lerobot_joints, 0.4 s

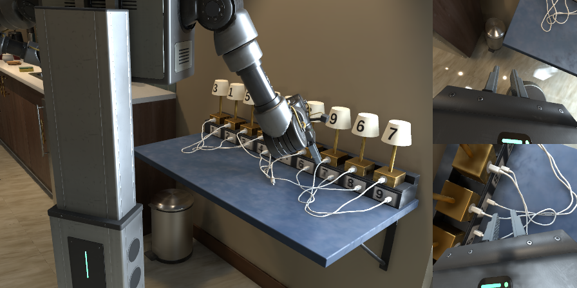R joints 5 29 -2 94 -4 -97 91, 448 -532 112, 3 -49 -87, -100 -5 0, 25. L joints 30 73 -66 130 -29 -41 89, 410 332 200, 53 -22 -82, -39 -92 0, 25. Torso joints 923. Base. Camera -891 -546 604, 91 26 -33, 29 -96 3
{"right_j1.pos": 5.4, "right_j2.pos": 28.8, "right_j3.pos": -2.2, "right_j4.pos": 94.1, "right_j5.pos": -4.0, "right_j6.pos": -97.2, "right_j7.pos": 90.9, "right_grip.pos": 23, "left_j1.pos": 30.5, "left_j2.pos": 72.6, "left_j3.pos": -66.2, "left_j4.pos": 130.0, "left_j5.pos": -29.1, "left_j6.pos": -41.1, "left_j7.pos": 88.6, "left_grip.pos": 23, "t1.pos": 923.2, "forward.pos": 0.0, "left.pos": 0.0, "turn_left.pos": 0.0}

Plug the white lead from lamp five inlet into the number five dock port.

{"right_j1.pos": 10.4, "right_j2.pos": 24.8, "right_j3.pos": -4.5, "right_j4.pos": 90.2, "right_j5.pos": 2.9, "right_j6.pos": -106.0, "right_j7.pos": 101.1, "right_grip.pos": 23, "left_j1.pos": 30.4, "left_j2.pos": 72.6, "left_j3.pos": -66.2, "left_j4.pos": 130.1, "left_j5.pos": -29.1, "left_j6.pos": -41.1, "left_j7.pos": 88.6, "left_grip.pos": 23, "t1.pos": 923.2, "forward.pos": 0.0, "left.pos": 0.0, "turn_left.pos": 0.0}
